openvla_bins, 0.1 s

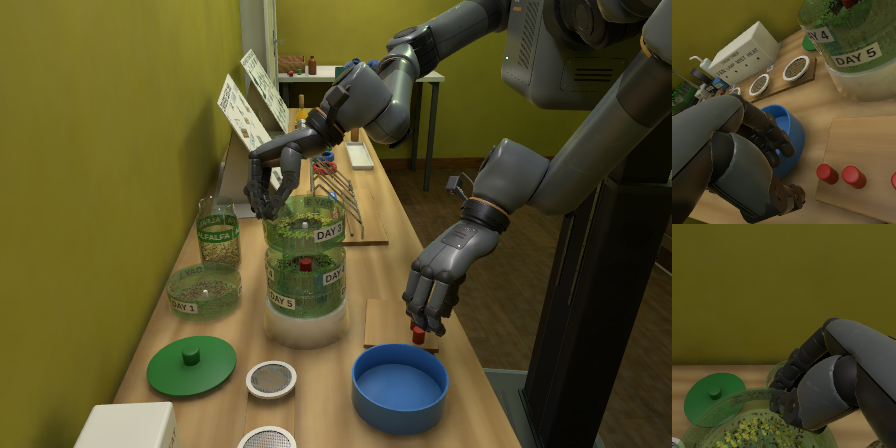R -102 -20 711, -16 98 -9, -96 -13 25, 0, tips 17 40 122, 24 52 124, 6 52 124, -13 48 121. L 137 124 679, -3 93 36, 80 -20 57, 29, tips 17 -24 124, 26 -70 124, 6 -69 124, -15 -70 121. Base. Camera 1273, 1 -90 -43

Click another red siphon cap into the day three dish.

128 128 128 128 128 128 0 128 128 128 128 128 128 128 128 128 128 128 128 128 128 128 128 128 128 76 128 128 128 128 128 128 128 128 128 128 128 128 128 128 128
